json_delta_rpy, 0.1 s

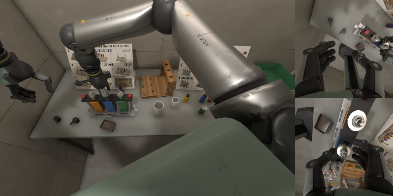R 549 9 175, -1 -1 -100, 100 1 -1, 44, tips 0 -31 145, 23 29 147, 0 30 147, -23 29 147. L 557 230 301, 0 0 -100, 7 -100 0, 44, tips 0 32 145, 23 -30 147, 0 -30 147, -23 -30 147. Base. Head -26 55. Camera 121 -30 667, 51 -25 -82, -43 -90 0

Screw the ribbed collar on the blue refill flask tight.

{"right": {"position": {"x": 0.2, "y": -0.4, "z": 1.1}, "rotation": {"roll": 0.0, "pitch": 0.0, "yaw": 8.5}}}
